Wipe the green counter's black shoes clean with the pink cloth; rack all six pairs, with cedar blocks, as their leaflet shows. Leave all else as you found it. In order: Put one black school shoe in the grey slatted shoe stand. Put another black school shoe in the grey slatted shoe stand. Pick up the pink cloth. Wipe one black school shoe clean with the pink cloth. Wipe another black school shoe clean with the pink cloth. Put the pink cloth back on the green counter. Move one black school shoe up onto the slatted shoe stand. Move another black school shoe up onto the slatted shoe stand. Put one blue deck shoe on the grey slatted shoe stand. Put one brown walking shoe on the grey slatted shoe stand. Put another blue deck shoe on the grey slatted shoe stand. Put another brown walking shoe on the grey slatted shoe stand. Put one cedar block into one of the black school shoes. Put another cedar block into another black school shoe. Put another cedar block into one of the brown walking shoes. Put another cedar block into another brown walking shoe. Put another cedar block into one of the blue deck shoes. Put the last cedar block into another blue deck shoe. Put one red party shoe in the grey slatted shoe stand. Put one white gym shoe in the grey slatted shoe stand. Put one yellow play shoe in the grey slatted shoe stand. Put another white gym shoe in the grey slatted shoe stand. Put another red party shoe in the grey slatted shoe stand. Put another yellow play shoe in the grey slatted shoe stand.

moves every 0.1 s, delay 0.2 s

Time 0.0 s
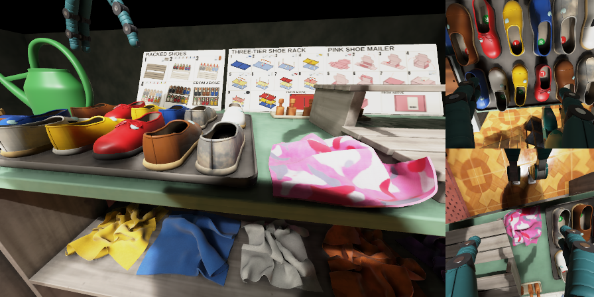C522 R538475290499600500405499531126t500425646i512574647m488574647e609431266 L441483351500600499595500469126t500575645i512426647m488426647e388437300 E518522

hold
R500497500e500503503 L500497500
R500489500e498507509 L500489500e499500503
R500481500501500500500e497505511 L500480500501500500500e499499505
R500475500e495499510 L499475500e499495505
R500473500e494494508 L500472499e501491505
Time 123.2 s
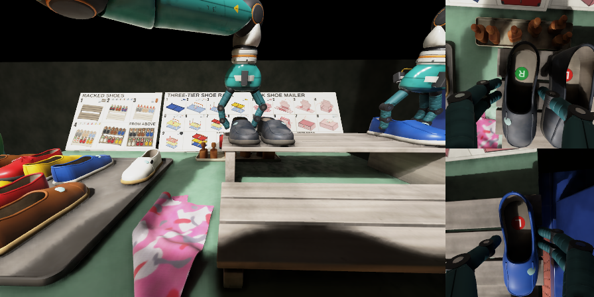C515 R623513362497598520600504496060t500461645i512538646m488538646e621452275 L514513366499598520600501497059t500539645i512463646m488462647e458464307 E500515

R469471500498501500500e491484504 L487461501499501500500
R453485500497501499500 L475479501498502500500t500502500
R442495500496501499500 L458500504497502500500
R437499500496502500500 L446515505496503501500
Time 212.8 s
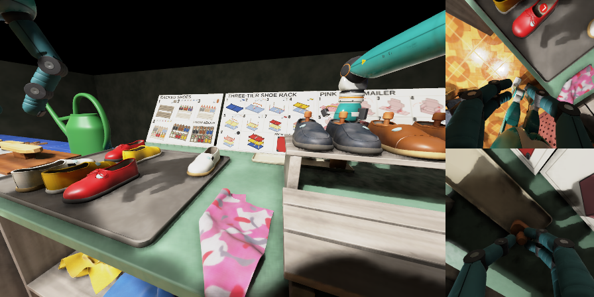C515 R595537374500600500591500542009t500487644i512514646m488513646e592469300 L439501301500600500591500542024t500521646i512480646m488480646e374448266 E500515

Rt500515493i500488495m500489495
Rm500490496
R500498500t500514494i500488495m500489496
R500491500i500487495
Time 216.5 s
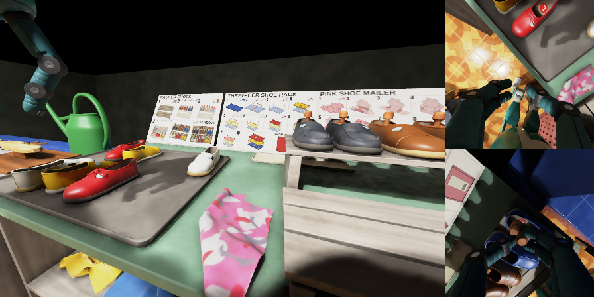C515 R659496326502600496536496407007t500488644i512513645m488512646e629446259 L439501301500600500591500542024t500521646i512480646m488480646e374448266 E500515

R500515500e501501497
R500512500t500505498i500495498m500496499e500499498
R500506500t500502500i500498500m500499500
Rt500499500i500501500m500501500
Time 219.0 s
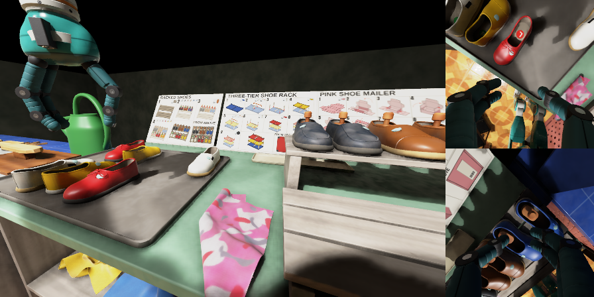C515 R647493330503600496544496410040t500471645i512528647m488528647e629445259 L441509327502600506598497521060t500539646i512462647m488462646e379454277 E500515

R437501520500484501500 L504519565506516501500
R436500521500484502500 L504518565507516501500
R437503521500484502500i500501500 L503521564507515501500
R437501521500484501500 L503518560506514502500
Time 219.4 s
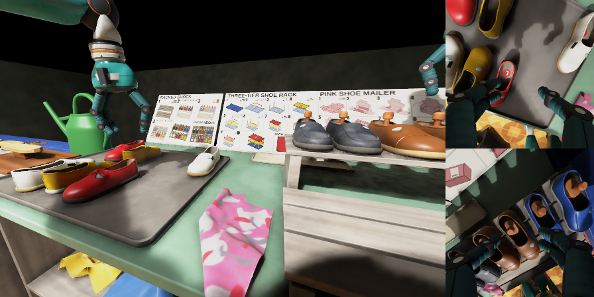C515 R620492339503600497565496424062t500460645i512539647m488539647e625442264 L443517356504599513600497496060t500539646i512462647m488462646e391460290 E500515

R438500520500484501500e475494527 L503513545505511502500
R438501520501485501500 L502508529504508501500
R437500520501485501500 L500503515
R437501521500484501500
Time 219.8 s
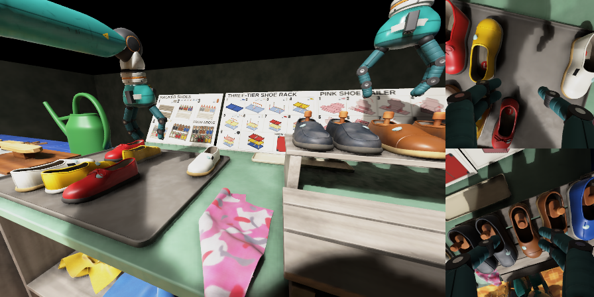C515 R593493348502600498581497442062t500459645i512539647m488539647e616440276 L445524378505598518598500478060t500539646i512462647m488462646e406467300 E500515

R437501521500484501500
R437501521501484501500 L500500500501500500500
R437500521501484501500e452501525
R439502521501484501500e448502523
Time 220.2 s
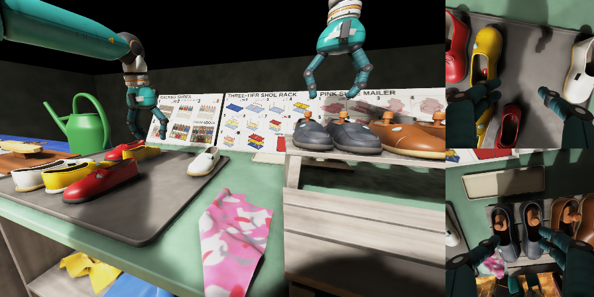C515 R565493357501600498593498462062t500459645i512539647m488539647e600440290 L445525380505598520597500476060t500539646i512462647m488462646e409467301 E500515

R443507519501486501500
R452513516501488501500
R470518510501492500500
R487518505
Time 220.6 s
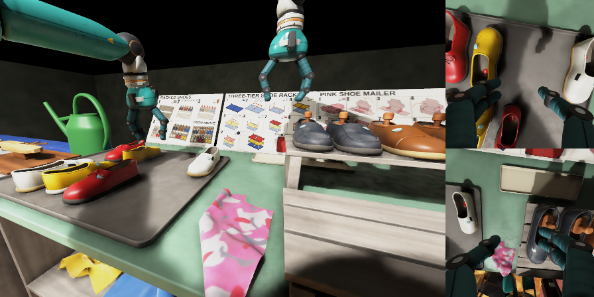C515 R540496366500600499599499484062t500459645i512539647m488539647e578442300 L445525380505598520597500476060t500539646i512462647m488462646e409467301 E500515

R497512502
hold
hold
hold
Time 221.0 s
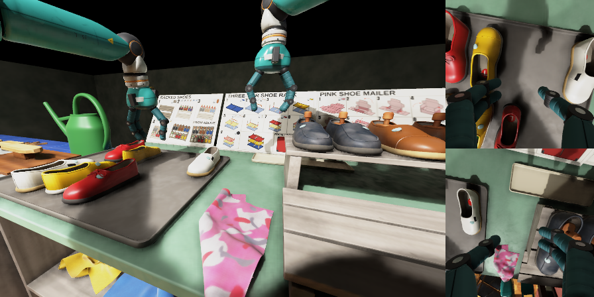C515 R534502368501600500599499489062t500459645i512539647m488539647e571447303 L445525380505598520597500476060t500539646i512462647m488462646e408468301 E500515

B500501500
B501504499
B502508497
R499500500 B503513495
B504517494
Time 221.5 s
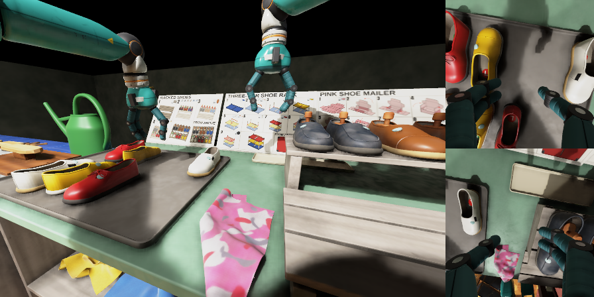C515 R534502368500600500599500489062t500459645i512539647m488539647e571447303 L445525380505598520597500476060t500539646i512462647m488462646e409468301 E500515

B506521494
B507525492
B507528491
B508530490
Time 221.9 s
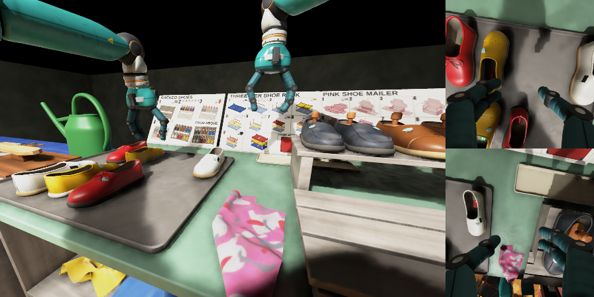C515 R534502368500600500599500489062t500459645i512539647m488539647e572447303 L445525380505598520597500476060t500539646i512462647m488462646e409468301 E500515

B509532489
B509535488
B509537488
B509537488
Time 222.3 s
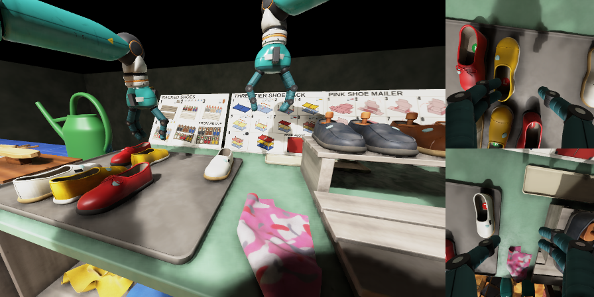C515 R534502368500600500599500489062t500459645i512539647m488539647e573447303 L445525380505598520597500476060t500539646i512462647m488462646e410468300 E500515

B510537488
B510538488
B510537488
B510536488
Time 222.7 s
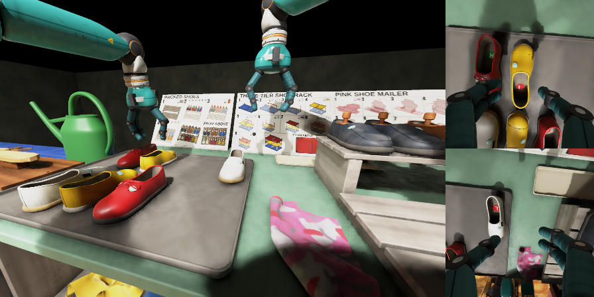C515 R534502368500600500599500489062t500459645i512539647m488539647e573447303 L445525380505598520597500476060t500539646i512462647m488462646e410468300 E500515

B509534488
B508532489
B507530490
B507527491
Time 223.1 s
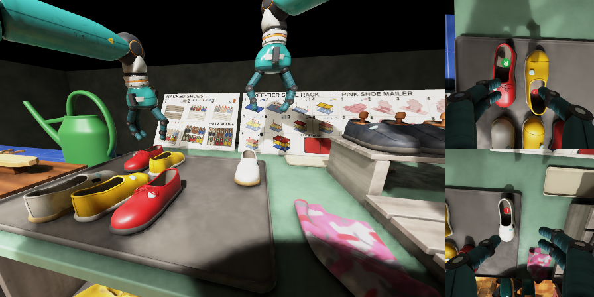C515 R534502368501600500599499489062t500459645i512539647m488539647e573447303 L445525380505598520597500476060t500539646i512462647m488462646e410468300 E500515

B506524493
B505520494
B504516495
B503512496
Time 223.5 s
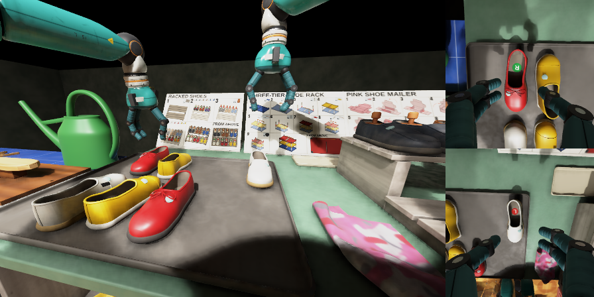C515 R534502368501600500599499489062t500459645i512539647m488539647e572447303 L445525380505598520597500476060t500539646i512462647m488462646e410467301 E500515

B502507497
B501503499
hold
hold
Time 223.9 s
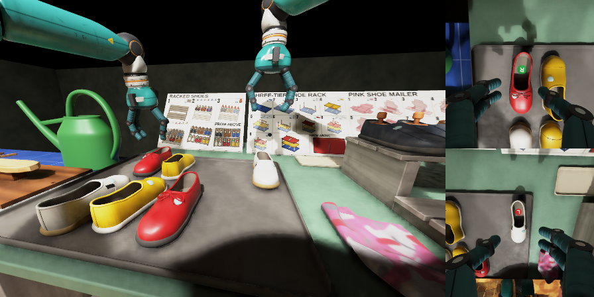C515 R534502368501600500599499489062t500459645i512539647m488539647e572447303 L445525380505598520597500476060t500539646i512462647m488462646e409468301 E500515

hold
hold
R500509500 L501510502
R500520499 L503521503500499500500
R499536498500501500500 L504531503
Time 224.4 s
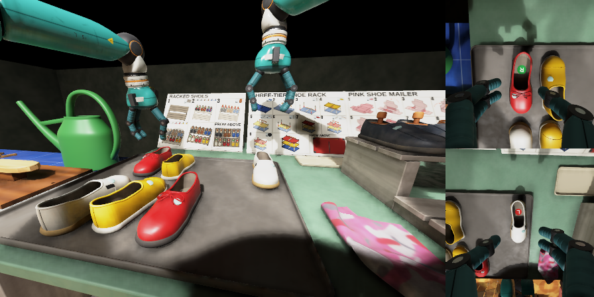C515 R534502368500600500599500489062t500459645i512539647m488539647e571447303 L445525380505598520597500476060t500539646i512462647m488462646e409468301 E500515

R498549497 L504533504500499500500t500496500i500504500m500504500
R499558496500501500500 L502530502t500495500i500505500m500505500
R499557496500502501500 L501522501t500495500i500505500m500505500
R499547497 L499512500t500495500i500505500m500505500
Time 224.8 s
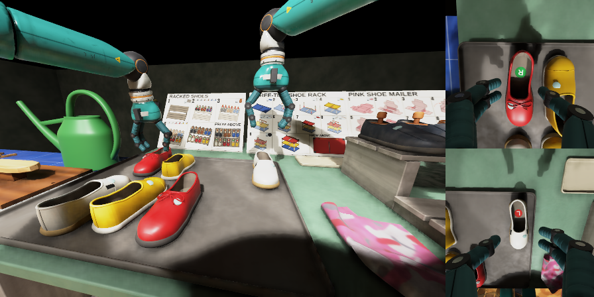C515 R533516367501600500599499488062t500459645i512539647m488539647e574453304 L446537381505598520597500477059t500539646i512462647m488462646e411473302 E500515

R499536498t500504500i500496500m500496500 Lt500495500i500505500m500505500
R499526499t500505500i500495500m500495500 Lt500499500i500505500m500499500
R500519500t500505500i500495500m500495500 Li500501500m500499500
R500510501t500505500i500495500m500495500 Lt500490498i500506499m500507499
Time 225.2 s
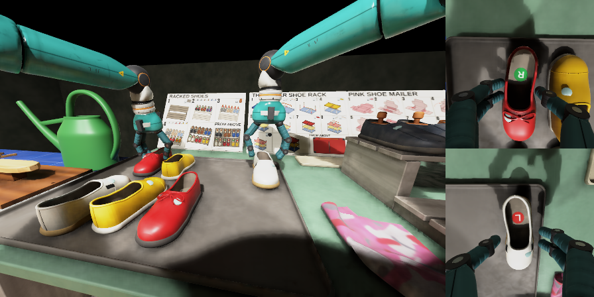C515 R533537366500600500599500486061t500460645i512539647m488538647e575463305 L446543382505598520597500477049t500534646i512468647m488467647e412476302 E500515

R500503500t500505500i500495500m500495500 Lt500479494i500514497m500515497
Rt500499500i500495500m500499500 L500500500t500473491i500520494m500521495
Rt500501500i500499500
Rt500510498i500494499m500492498 Lt500474491i500520494m500521495
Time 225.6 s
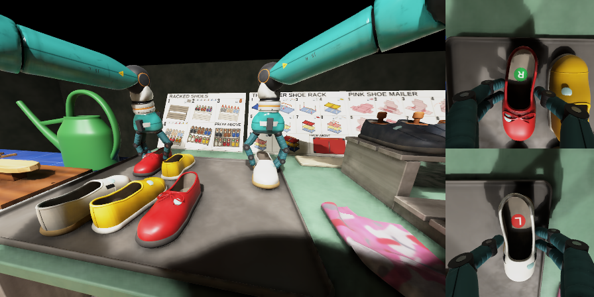C515 R533542366500600500599500486051t500465645i512533647m488533647e574466305 L446543382505598520597500477046t500532646i512469647m488467646e412476302 E500515

Rt500521495i500487497m500485497
R500498500t500527492i500481495m500480495 L500498500
R500490500 L500490500
R501479500t500526492i500480495m500479495 L501479500
R503462497 L504464498500499500500
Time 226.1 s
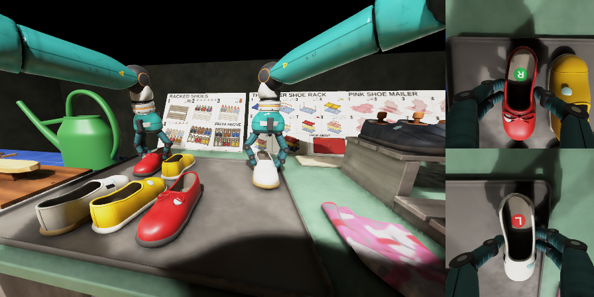C515 R533542366500600500599500486047t500467645i512531647m488532647e574466305 L446542382505598520597500477045t500531645i512470646m488468646e412476302 E500515

R508451491e514468494 L510455494500498500500
R521454480 L526462486500496500500
R534464468499501500500 L541477477499493500500
R542472461 L553488472499491500500
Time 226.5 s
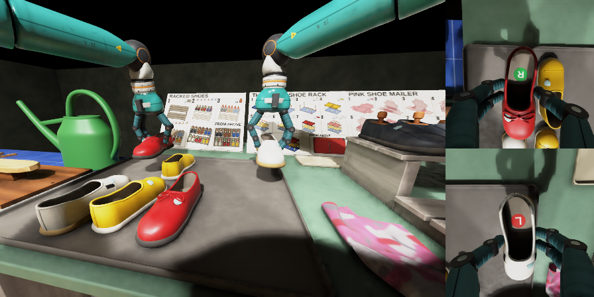C515 R536525363500600501599500486047t500467645i512531647m488532647e578457304 L450527380504598521598500479045t500531645i512470646m488468646e411469302 E500515

R545475458 L558492470500490500500
R545477457499501500500 L559495469499489500500
R546477456 L559495468499489500500
R546477457 L560495468500490500500
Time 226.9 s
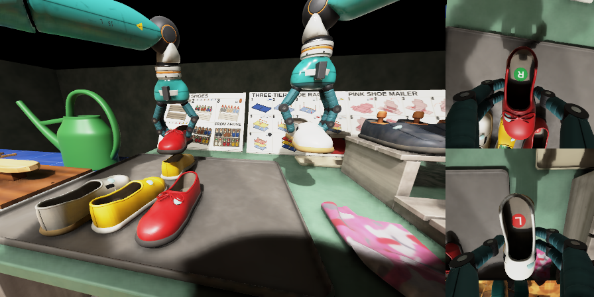C515 R554513347500600500599500485047t500467645i512531647m488532647e600446292 L472521367501598521600500493045t500531645i512470646m488468646e415465304 E500515

R546477457499501500500 L560495468500490500500
R545477457e536493449 L560495468499489499500
R546476457 L559495468499489499500
R546477457499501500500 L559495468500490500500
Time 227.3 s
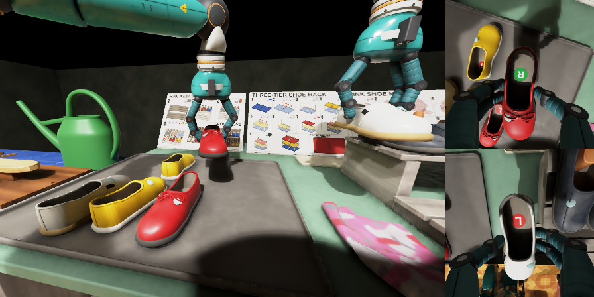C515 R573503328500600501599500484047t500467645i512531647m488532647e620442272 L498520353498598520600500509045t500531645i512470646m488468646e430464307 E500515

R546478457 L559495468500490500500
R546477458 L557494470500490500500
R545478458 L554495471500490500500
R542484461499501500500 L541496478500493499500
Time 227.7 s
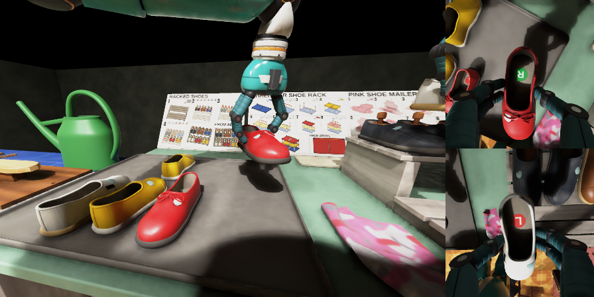C515 R593493309499600501598501483047t500467645i512531647m488532647e632443248 L523518339495598520597500524045t500531645i512470646m488468646e452462307 E500515

R537494466 L526498486500496499500
R525515476e504514468 L511499494
R514536487e503513476 L503499498500499500500
R506551495
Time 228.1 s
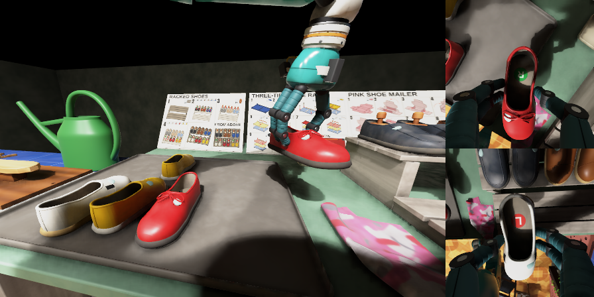C515 R610489293499600500598501482047t500467645i512531647m488532647e637448227 L539516331493598519594500533045t500531645i512470646m488468646e469461303 E500515

R502555499
R501545499 L500501500
R500528500
R499513500
